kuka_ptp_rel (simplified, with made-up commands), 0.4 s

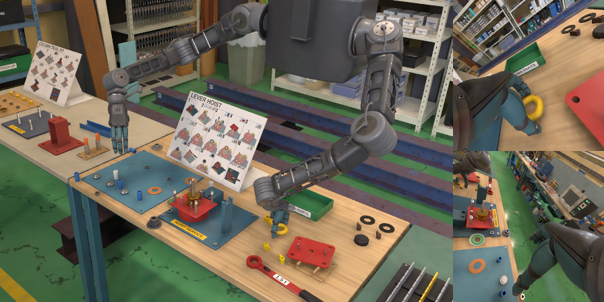R joints 0 60 -3 90 89 -63 -53, 481 -455 218, 0 1 -100, 68 73 0, 96, tips 15 -12 123, 21 106 124, 4 106 125, -13 107 122. L joints 55 22 -109 75 100 -68 -121, 310 96 9, 0 1 -100, 98 18 0, 74, tips 15 -2 124, 23 -91 126, 6 -91 125, -10 -41 66. Torso joints 604. Base. Camera 1420 696 947, -71 -53 -46, -61 79 2

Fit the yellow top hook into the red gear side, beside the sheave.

L: PTP_REL {A1 -0.16, A2 -0.09, A3 0.02, A4 -0.23, A5 -0.05, A6 0.04, A7 -0.12}
L: GRIP(65.9)
L: SET_thumb({thumb_x 0.0, thumb_y -5.0, thumb_z 0.0})
L: SET_index({index_x 0.0, index_y 3.2, index_z 0.0})
L: SET_middle({middle_x 0.2, middle_y 4.8, middle_z -0.4})
